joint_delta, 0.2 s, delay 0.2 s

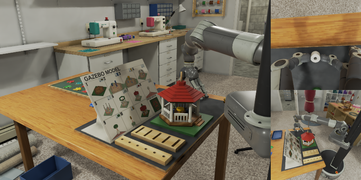R joints -32 79 -51 51 31 83 102, 778 151 21, 0 0 -100, -70 -71 0, 25, tips 0 -26 157, 30 110 168, 0 22 159, -30 110 169. Torso joints 697. Base. Camera -574 468 527, 94 1 -33, -1 -100 -4

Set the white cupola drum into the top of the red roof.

R463437493578483505480485t500504498i500491506m500493498r500491506 B500500500
